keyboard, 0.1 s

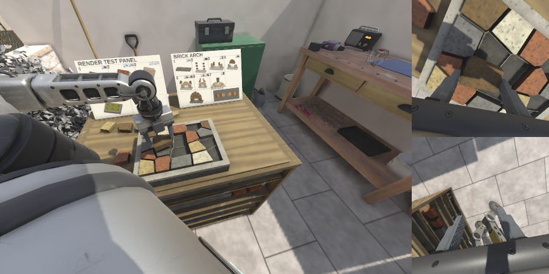R 489 290 -68, 0 100 -1, 13 -1 -99, 58. L -164 376 337, -1 100 0, 84 1 54, 69. Base. Head 37 47. Camera 498, 0 73 68, 100 0 0

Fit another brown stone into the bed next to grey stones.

L> d16 f2 s4 e4 x10
